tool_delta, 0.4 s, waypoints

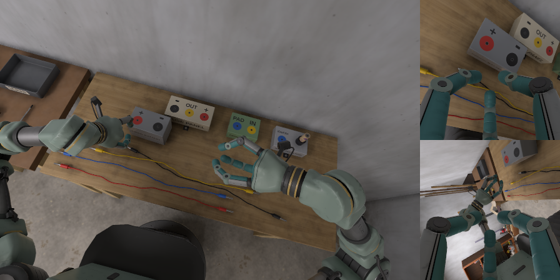R 87 492 161, -78 46 43, -4 65 -76, 26, tips 0 -22 146, 18 10 146, -18 10 146. L -204 701 312, 21 86 47, 65 -48 59, 28, tips 0 22 147, 19 -11 146, -19 -11 146. Base. Camera 898, 11 92 38, 99 -11 0

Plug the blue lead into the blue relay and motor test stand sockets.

R505498559485530558502t500500500i501500500m499500500 L500470516521516454500i500500500m500500500 B500500500
